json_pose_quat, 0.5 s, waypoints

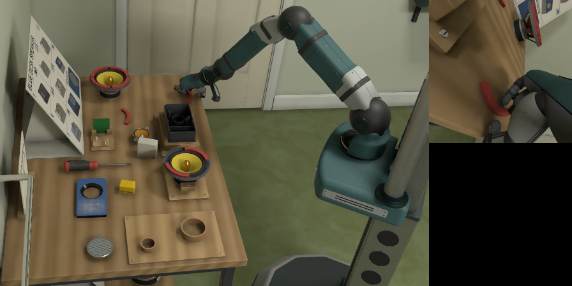R 691 -228 -7, 11 -45 -88, 98 22 1, 19, tips 17 23 106, 17 70 107, 7 44 74. Base. Camera 47 1464 1278, 23 -74 -64, -92 -38 10
{"arm": {"position": [0.691, -0.228, -0.007], "rotation": [0.190, 0.607, 0.757, -0.148], "gripper": 0.019, "thumb": [0.017, 0.023, 0.106], "index": [0.017, 0.070, 0.107], "middle": [0.007, 0.044, 0.074]}, "base": [0.000, 0.000, 0.000]}

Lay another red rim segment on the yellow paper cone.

{"arm": {"position": [0.691, -0.228, -0.008], "rotation": [0.190, 0.606, 0.758, -0.149], "gripper": 0.002, "thumb": [0.017, 0.035, 0.106], "index": [0.018, 0.060, 0.107]}}
